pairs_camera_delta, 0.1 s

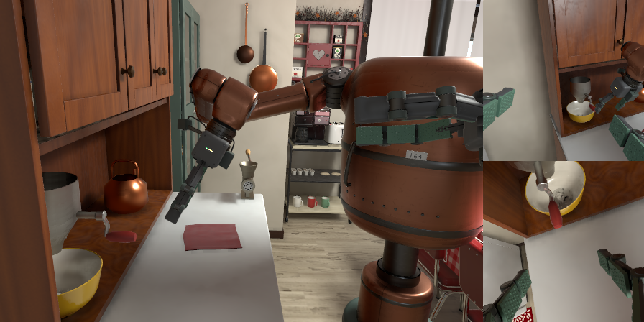R -138 104 754, -49 87 10, 0 -11 99, 105. L 137 -42 412, -95 3 32, 32 10 94, 138. Camera 568, 3 -97 -25

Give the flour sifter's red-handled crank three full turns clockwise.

done
